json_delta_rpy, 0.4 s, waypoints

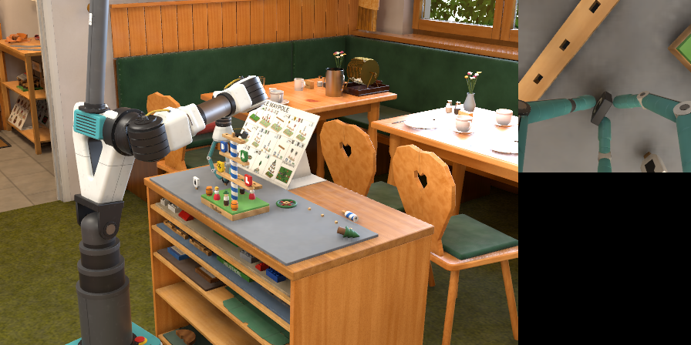R 616 95 803, 0 0 -100, -100 0 0, 22, tips 0 -19 198, 16 9 198, -14 8 198. Base. Camera -986 -1655 1628, 68 66 -32, 70 -72 0

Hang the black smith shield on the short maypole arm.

{"arm": {"position": {"x": -0.2, "y": 0.0, "z": -1.8}, "grip": 0.17, "thumb": {"thumb_x": 0.0, "thumb_y": -0.4, "thumb_z": 1.6}, "index": {"index_x": 1.4, "index_y": 0.9, "index_z": 1.6}, "middle": {"middle_x": -2.7, "middle_y": 2.0, "middle_z": 1.6}}}
